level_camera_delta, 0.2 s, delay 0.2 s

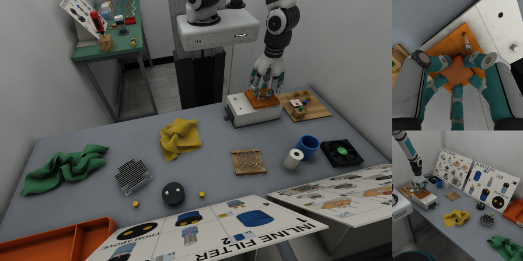R 239 461 582, 0 100 -1, -24 1 97, 39, tips 0 -29 147, 26 -9 147, 16 22 146, -16 22 147, -25 -8 147. Base. Camera 578, -4 76 64, 100 6 0

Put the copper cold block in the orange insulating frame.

R500502501499500500485t500510495i486504493m498489495r504488495l512503495 B500500500
